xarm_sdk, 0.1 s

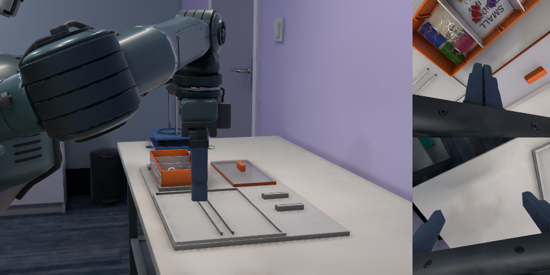R 394 -136 958, 0 0 -100, 0 100 0, 110. L 416 414 907, 1 -1 -100, 71 71 0, 1. Base. Camera 377 -887 1157, 4 98 -18, 100 -4 0
right.set_servo_cartesian([393.5, -136.4, 958.2, 179.8, -0.1, -180.0])
right.set_gripper_position(850)
left.set_servo_cartesian([415.6, 413.6, 906.6, 179.8, 0.8, 135.0])
left.set_gripper_position(7)
base.move(0.0, 0.0, 0.0)

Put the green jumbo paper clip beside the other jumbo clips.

right.set_servo_cartesian([393.4, -136.3, 958.3, 179.8, 0.0, -180.0])
left.set_servo_cartesian([384.7, 456.4, 906.6, 179.8, 0.3, 139.0])
left.set_gripper_position(22)
base.move(-0.1, 0.0, 0.0)
